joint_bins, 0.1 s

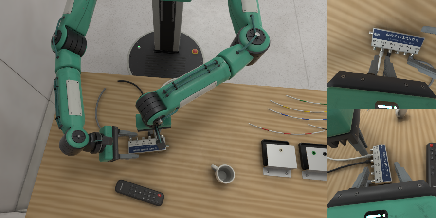R joints 72 13 -56 38 107 -85 97, 776 -55 55, -15 78 -61, 98 19 0, 68. L joints 86 9 -86 62 84 -91 64, 712 14 56, 0 1 -100, 20 -98 -1, 16. Torso joints 534. Camera 942 65 838, -37 -3 -93, -9 100 0

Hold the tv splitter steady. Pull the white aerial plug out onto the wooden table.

128 128 128 128 128 128 128 158 128 128 128 128 128 128 128 38 128
